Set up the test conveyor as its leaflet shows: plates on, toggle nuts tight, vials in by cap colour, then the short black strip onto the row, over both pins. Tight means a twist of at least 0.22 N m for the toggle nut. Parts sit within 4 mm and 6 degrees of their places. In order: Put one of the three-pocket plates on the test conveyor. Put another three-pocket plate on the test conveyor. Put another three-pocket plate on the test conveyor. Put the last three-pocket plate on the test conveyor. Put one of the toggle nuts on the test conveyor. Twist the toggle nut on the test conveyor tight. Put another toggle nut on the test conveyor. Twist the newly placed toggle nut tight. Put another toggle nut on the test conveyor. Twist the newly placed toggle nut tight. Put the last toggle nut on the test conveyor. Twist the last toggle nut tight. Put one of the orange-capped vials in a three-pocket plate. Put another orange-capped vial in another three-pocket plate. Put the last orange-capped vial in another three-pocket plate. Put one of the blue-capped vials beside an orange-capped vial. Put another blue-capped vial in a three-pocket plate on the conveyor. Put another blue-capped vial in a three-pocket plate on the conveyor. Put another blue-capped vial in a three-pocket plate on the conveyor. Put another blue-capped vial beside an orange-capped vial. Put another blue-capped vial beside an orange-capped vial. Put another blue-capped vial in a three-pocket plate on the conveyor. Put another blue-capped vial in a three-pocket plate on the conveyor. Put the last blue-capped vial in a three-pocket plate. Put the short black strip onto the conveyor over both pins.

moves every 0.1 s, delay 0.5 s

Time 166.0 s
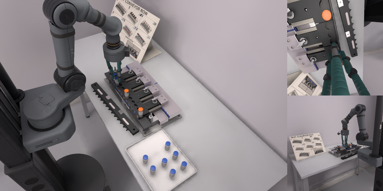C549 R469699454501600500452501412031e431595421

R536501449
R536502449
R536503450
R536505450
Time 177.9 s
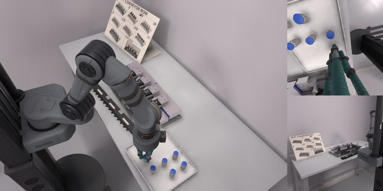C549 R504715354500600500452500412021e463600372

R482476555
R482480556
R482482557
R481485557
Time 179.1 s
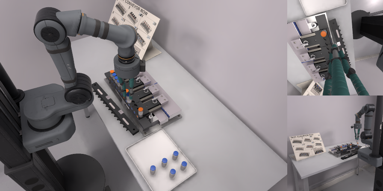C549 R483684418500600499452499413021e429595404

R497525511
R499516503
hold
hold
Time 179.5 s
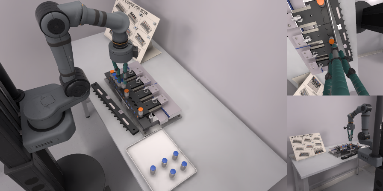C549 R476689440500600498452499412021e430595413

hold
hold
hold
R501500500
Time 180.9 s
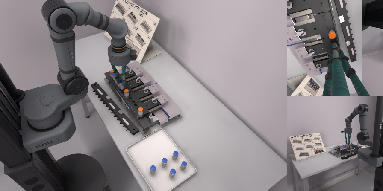C549 R474698444500600500452500412021e433595417

hold
hold
R500501499500500500510
R500501500500500500509
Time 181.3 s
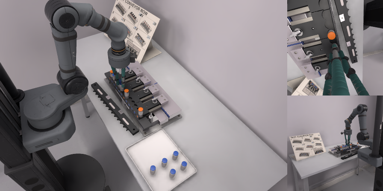C549 R474702445500600500452500412021e435595419

R500501500
hold
hold
hold
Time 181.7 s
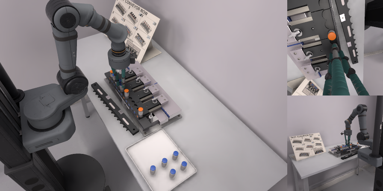C549 R474703445500600500452500412021e435595419

R504487494
R510476486500501500510
R520478471500503500500
R529487459500504501500
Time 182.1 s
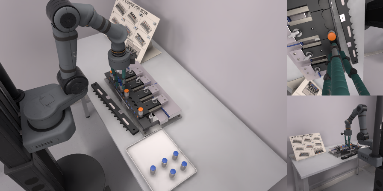C549 R474703445500600500452500412030e435595419

R535494452500504501500
R535498450499505500500
R534500449499506500500
R534502450500506500500
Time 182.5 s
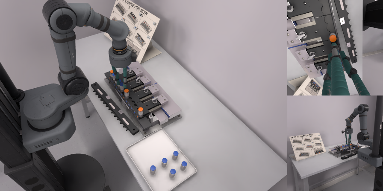C549 R478696439501600500450500413034e433595414

R535504450500506499500
R535505451499506499500
R534506451499507499500
R534508451499507499500
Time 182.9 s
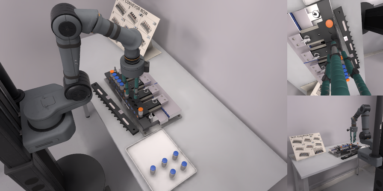C549 R493695418500600500444500417040e442595406

R534509450500507499500
R534511451500506499500
R534513452499506499500
R533515454499505499500
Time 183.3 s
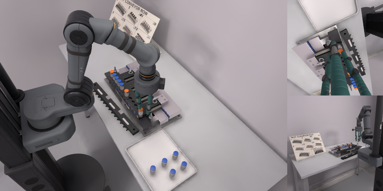C549 R508697397499600500436500423040e456597397

R530518458500504499500
R525520464500504499500
R518520475
R512519485499502498500
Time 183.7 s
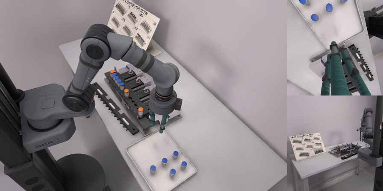C549 R522701376499600500429499429040e471603385

R506512494
hold
R500500501
hold
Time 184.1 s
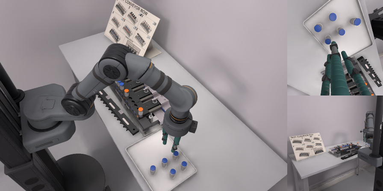C549 R533709360498600501426499433040e483611374

hold
hold
R501508501
R501516501
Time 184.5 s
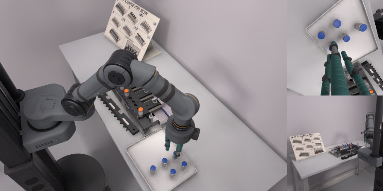C549 R534713358500600500425500434040e484612373

R500516500
R500509500
R500503500
hold
hold
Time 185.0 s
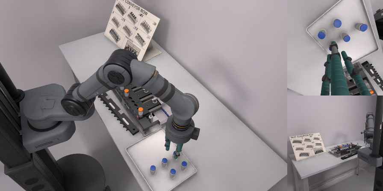C549 R534715359500600500425500434040e486614373

R500500499500500500483
hold
hold
hold
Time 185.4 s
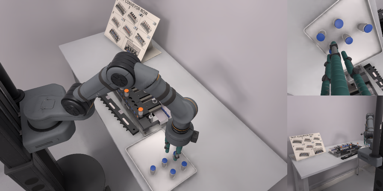C549 R535718359500600500425500434040e487614373

hold
hold
hold
hold
R498484503
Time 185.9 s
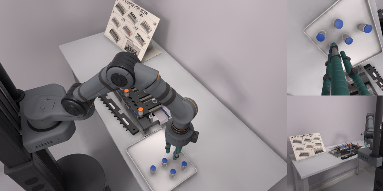C549 R535718358500600500425500434027e486614373

R495467507
R488457518
R480457529
R473462538
R469469543
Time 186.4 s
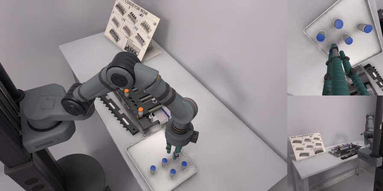C549 R534718358500600500425500434026e485613373

R466474546
R465477548
R465481549
R465484549
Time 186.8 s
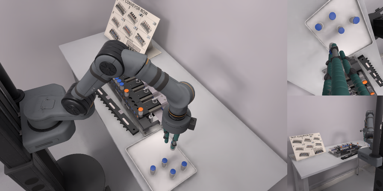C549 R528700367502600500425501434026e473603382

R464487550
R463489550
R463491551
R463494550
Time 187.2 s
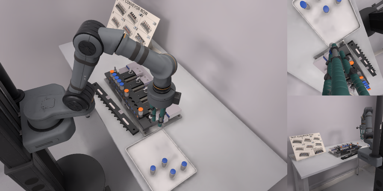C549 R514689387502600500425501434026e456597394

R463497550
R464499549
R467503546
R471508540
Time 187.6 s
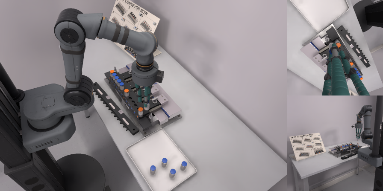C549 R499684408501600500425501434026e440595403

R478513530
R486515519
R493511509
hold
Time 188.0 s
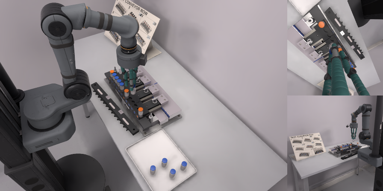C549 R483683429501600499425500434026e429595409

hold
hold
R501501501
R501504501
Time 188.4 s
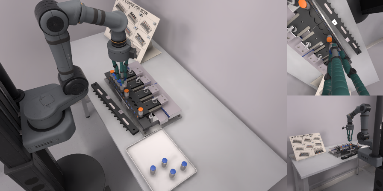C549 R475688440500600499425500434026e427595413

R500511500
R500518499
R500522500
R500521500
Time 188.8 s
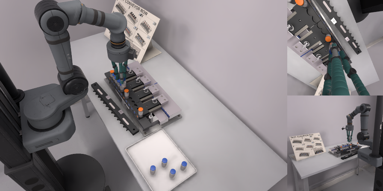C549 R475689440500600500425500434026e427595413

R500517500
R500512500
R500510500
R500509500
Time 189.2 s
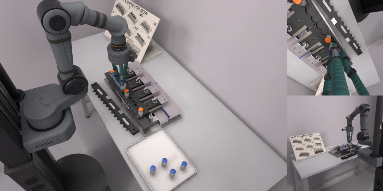C549 R475694440500600500425500434026e430595415

R500505500
hold
hold
R499501499500500500510
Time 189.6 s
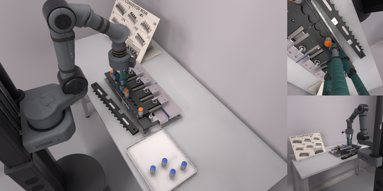C549 R475701440500600500425500434026e433595417

R499501499500500501507
R500501500
R501500500500500500500
hold
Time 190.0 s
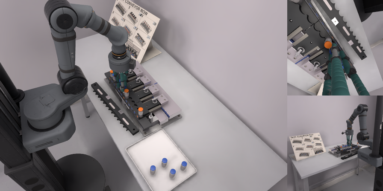C549 R475703440501600500425501434026e433595417

hold
hold
hold
R505488492
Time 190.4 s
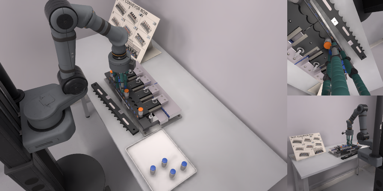C549 R475703440500600500425500434033e434595417

R511477481500499500503
R520479464500497500500
R527489450500495500500
R532496443500495501500
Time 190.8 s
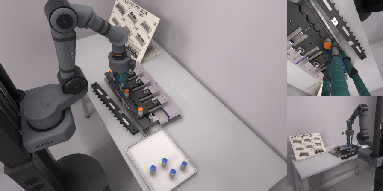C549 R475703440500600500425500434033e434595417

R532500442499494501500
R532503442499493500500
R532504442499493499500
R532506442499493499500
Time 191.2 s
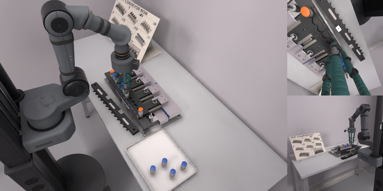C549 R483696426501600500428501431036e434595409

R532507442499492499500
R531509442500492500500
R531511443500493500500
R531513443499494499500
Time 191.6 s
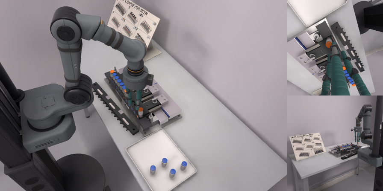C549 R496696402500600500435500424036e445595399

R531515445499494499500
R528517451499494499500
R524520457499495498500
R518522467499497498500
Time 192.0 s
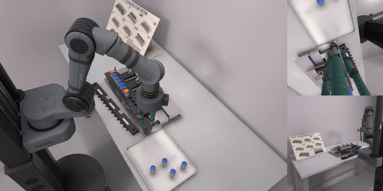C549 R510700377499600501444500417036e461598386

R512521479
R506513492500499499500
hold
R501500501
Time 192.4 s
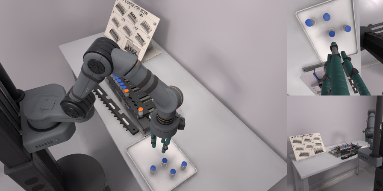C549 R522707355499600500451500413036e474605371

hold
R500501500
R499508500
R499514500
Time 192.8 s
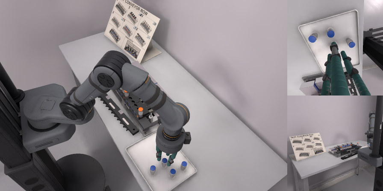C549 R525713349499600501452500412036e479609366

R499514501
R500509501
R500504500
hold
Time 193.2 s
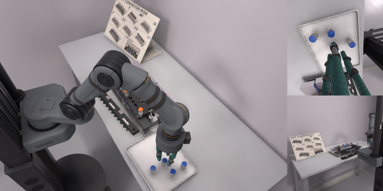C549 R525714349500600500452500412036e479609366

hold
R500500500499500500481
hold
hold
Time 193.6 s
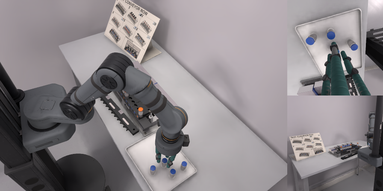C549 R525719350500600500452500412036e481610366

hold
hold
hold
hold
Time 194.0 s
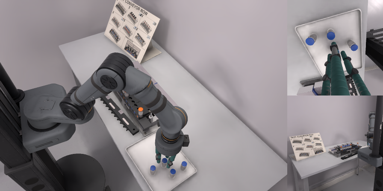C549 R525719350500600499452499412032e481610366

hold
hold
hold
R498484504
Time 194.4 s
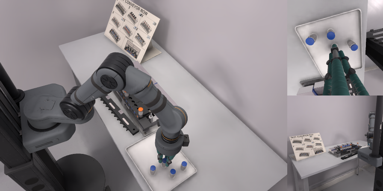C549 R525719350500600499452499412021e481610366

R495467510
R488459523
R482459536
R478463545
R475468549
R474473551
R473476552e467490524
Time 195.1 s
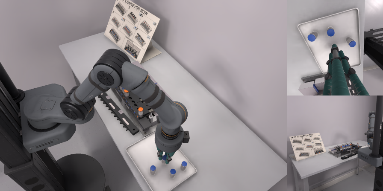C549 R523710352501600499452500412021e474605371

R472480554
R472483555501500501500
R472487557
R471491557
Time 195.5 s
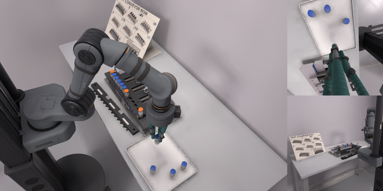C549 R514695371501600499452500412021e459597385

R471497557
R472503555
R475513548
R479522539
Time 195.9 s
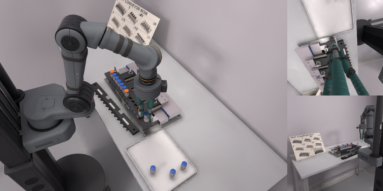C549 R502687394501600499452500412021e444595395

R487526525
R494525513
R498516504
hold
